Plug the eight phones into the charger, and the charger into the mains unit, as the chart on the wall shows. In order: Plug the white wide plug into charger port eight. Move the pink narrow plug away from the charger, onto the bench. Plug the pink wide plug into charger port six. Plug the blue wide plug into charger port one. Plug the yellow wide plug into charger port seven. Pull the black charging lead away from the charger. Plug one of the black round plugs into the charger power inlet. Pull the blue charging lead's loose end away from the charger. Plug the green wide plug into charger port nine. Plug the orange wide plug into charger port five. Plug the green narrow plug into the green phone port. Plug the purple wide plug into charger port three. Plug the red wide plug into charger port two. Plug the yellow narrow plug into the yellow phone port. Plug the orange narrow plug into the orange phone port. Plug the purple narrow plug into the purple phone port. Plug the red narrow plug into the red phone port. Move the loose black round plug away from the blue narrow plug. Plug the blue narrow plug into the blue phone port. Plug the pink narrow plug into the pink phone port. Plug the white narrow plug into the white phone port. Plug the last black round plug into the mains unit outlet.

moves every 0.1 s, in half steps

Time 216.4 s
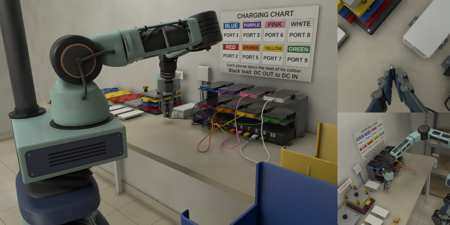C516 R496592564497596528600501509009e526502464

R501502513500574500500e474476534
R501506512500576500500e470480539
R504506511500574500500e469490541
R507506510501568498500e470496539
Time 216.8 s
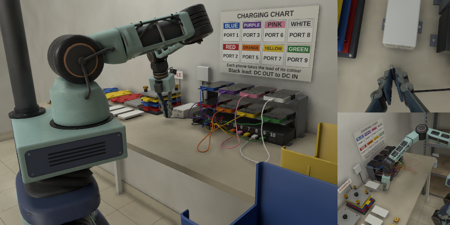C516 R496593566511596526592500460009e520499472

R507506510501558498500e472498534
R509508510500538500500e480506526
R511508514500518500500
R515508515500506500500
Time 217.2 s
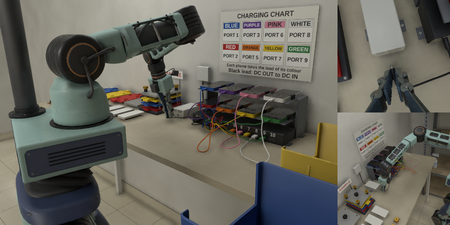C516 R499595569520596520571499430010e515500478

R515508515
R509506510
R503502503
hold
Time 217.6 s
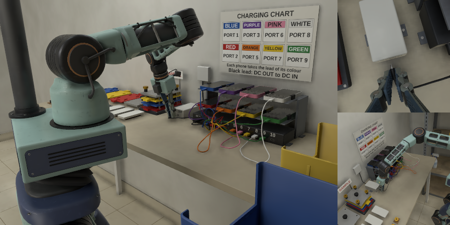C516 R501596572520596519571499429010e514501479

hold
R505500502502502501500
R512500503
R511500505
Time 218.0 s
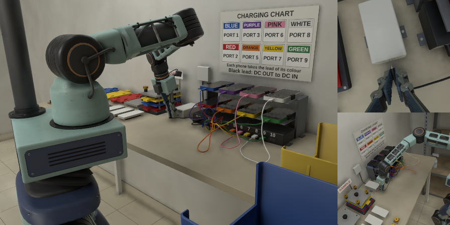C516 R502596572520596520570500429010e515501479

R507500505
R504500506
R507500505
R508500508
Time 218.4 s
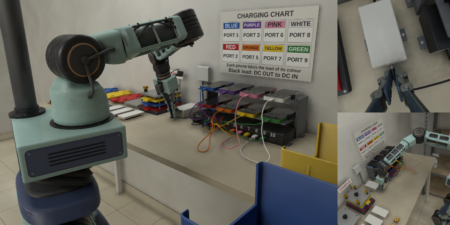C516 R503596573520596520570500429010e514502479

R510500511
R515500515
R518500519
R519500517
